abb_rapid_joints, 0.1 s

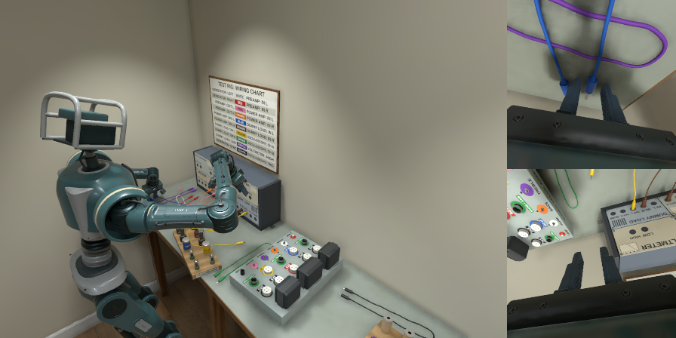R joints 94 49 -81 110 71 -86 60, 529 -200 1114, 49 0 -87, 0 100 0, 28. L joints 11 65 -30 98 41 -88 119, 366 501 821, -3 40 -92, -100 -9 0, 31. Torso joints 445. Base. Camera -146 -1116 1779, 56 70 -44, 77 -64 -2
T_ROB_R: MoveAbsJ [93.7,48.9,-80.7,109.5,70.7,-85.7,59.9], vmax, fine, tool0;
T_ROB_R: g_MoveTo 27.6;
T_ROB_L: MoveAbsJ [11.3,64.8,-30.4,98.5,41.4,-88.3,118.6], vmax, fine, tool0;
T_ROB_L: g_MoveTo 30.6;
Set_torso [445.2];
Set_base [0.0,0.0,0.0];

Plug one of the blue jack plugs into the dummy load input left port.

T_ROB_L: MoveAbsJ [11.2,64.2,-30.8,97.6,40.7,-87.6,118.5], vmax, fine, tool0;
Set_base [0.2,0.0,0.0];
